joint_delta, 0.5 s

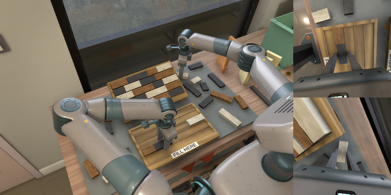R joints 83 26 -89 55 -94 85 -21, 780 -259 34, 0 0 -100, 77 -63 0, 33. L joints 96 25 -109 131 83 -75 16, 419 74 50, 0 0 -100, 100 0 0, 46. Torso joints 639. Base. Camera 13 346 957, 58 -28 -77, -45 -89 -2

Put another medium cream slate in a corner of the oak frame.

R543558510624517548508467 L548551518503562490489500 B500500500
